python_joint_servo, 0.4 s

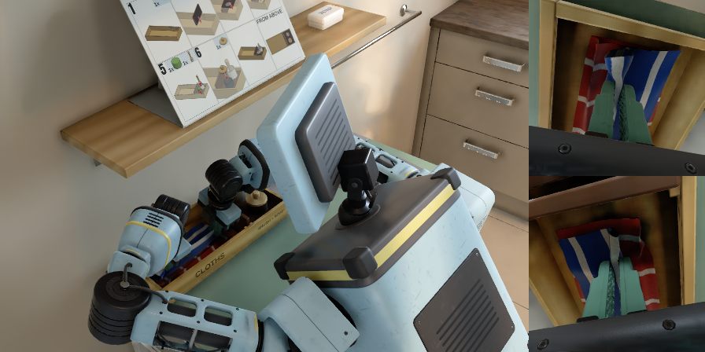R joints 134 5 -90 84 82 -89 -10, 564 48 63, 28 0 -96, -96 1 -28, 8. L joints -26 137 65 109 92 -71 -26, 565 213 63, 29 1 -96, 96 1 29, 8. Torso joints 247. Base. Camera -288 710 1052, 56 -56 -61, -73 -68 -4
right.servo_j([2.347, 0.083, -1.563, 1.473, 1.428, -1.549, -0.175])
right.gripper.move(0.008)
left.servo_j([-0.448, 2.389, 1.134, 1.905, 1.604, -1.246, -0.448])
left.gripper.move(0.008)
torso.move(0.247)
base.move(0.000, 0.000, 0.000)

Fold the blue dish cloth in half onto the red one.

right.servo_j([2.330, 0.092, -1.580, 1.516, 1.431, -1.534, -0.138])
left.servo_j([-0.464, 2.376, 1.120, 1.942, 1.596, -1.233, -0.424])
